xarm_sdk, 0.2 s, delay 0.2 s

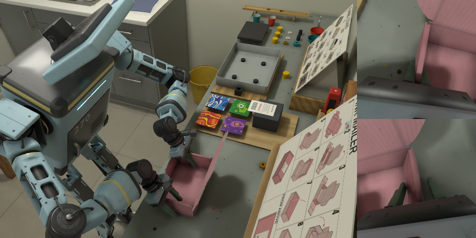R 497 -108 34, 57 5 -82, 7 -100 -2, 55. L 479 112 24, 55 3 -83, 5 -100 0, 9. Base. Camera 836 -634 1085, -35 63 -70, 91 42 -7
right.set_servo_cartesian([497.1, -108.4, 34.0, -178.9, -35.1, 3.3])
right.set_gripper_position(428)
left.set_servo_cartesian([479.5, 111.5, 23.8, 179.7, -33.6, 3.1])
left.set_gripper_position(68)
base.move(0.0, 0.0, 0.0)

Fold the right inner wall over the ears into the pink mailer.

right.set_servo_cartesian([496.8, -110.1, 31.9, -180.2, -34.9, 3.3])
right.set_gripper_position(427)
left.set_servo_cartesian([479.2, 112.2, 20.0, 179.0, -34.9, 3.5])
left.set_gripper_position(2)
